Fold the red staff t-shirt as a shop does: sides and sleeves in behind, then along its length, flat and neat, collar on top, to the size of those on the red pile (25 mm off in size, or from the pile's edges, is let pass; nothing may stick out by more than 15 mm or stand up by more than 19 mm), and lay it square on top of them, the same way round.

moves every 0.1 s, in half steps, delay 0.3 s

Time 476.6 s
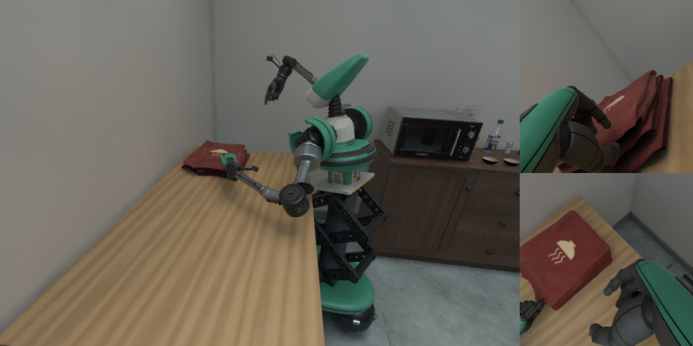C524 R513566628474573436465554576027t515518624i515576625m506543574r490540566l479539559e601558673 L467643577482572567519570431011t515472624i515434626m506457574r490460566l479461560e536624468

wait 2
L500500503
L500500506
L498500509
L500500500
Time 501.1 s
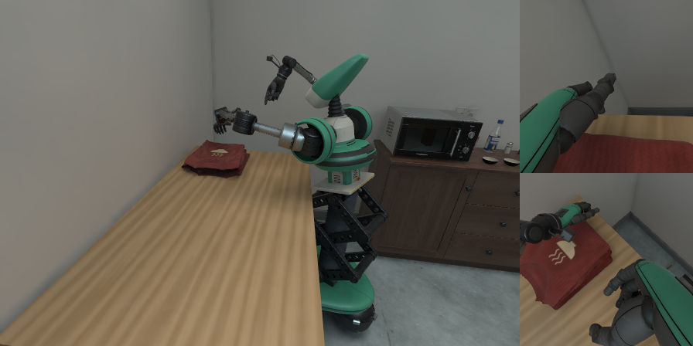C524 R513566628474573437466554577027t515518624i515576625m506543574r490540566l479539559e601558673 L453628663519596521540512409000t564404580i523419605m504416611r486421606l468431591e486577552

L498540533500498497500
L498536527500498497500
L500524516500498497500
L499508507
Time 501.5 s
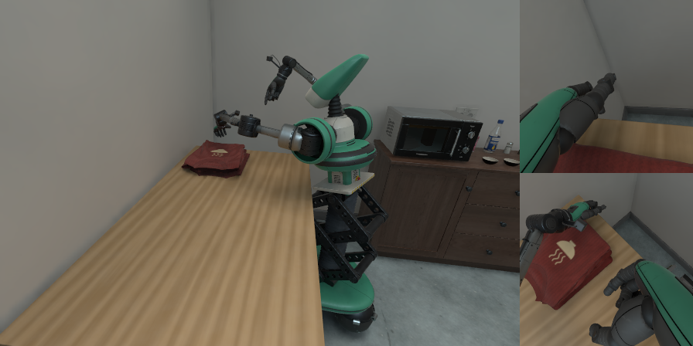C524 R513566628474573437466554577027t515518624i515576625m506543574r490540566l479539559e601558673 L452636671523595520542508410000t564404580i523419605m504416611r486421606l468431591e491584565

hold
hold
hold
L500504500
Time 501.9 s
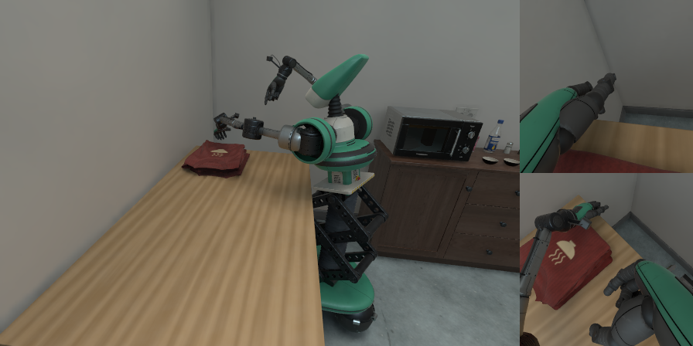C524 R513566628474573436466554576027t515518624i515576625m506543574r490540566l479539559e601558673 L452640674525595520544507410000t564404580i523419605m504416611r486421606l468431591e495589572

L500508500
L501510498
L501510498
L501512498
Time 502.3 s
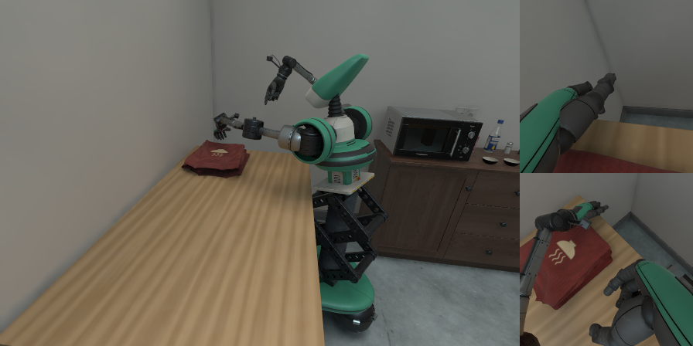C524 R513566628474573436466554576027t515518624i515576625m506543574r490540566l479539559e601558673 L452641674525595520544507410000t564404580i523419605m504416611r486421606l468431591e495590572

L500512500
L500512500
L500512500
L500510500
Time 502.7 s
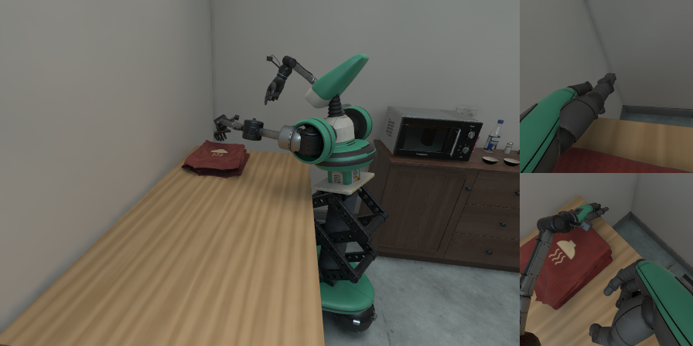C524 R513566628474573436466554576027t515518624i515576625m506543574r490540566l479539559e601558673 L452643674525595520544507410000t564404580i523419605m504416611r486421606l468431591e495591572

L500510500
L500510500
L502512501
L503512500
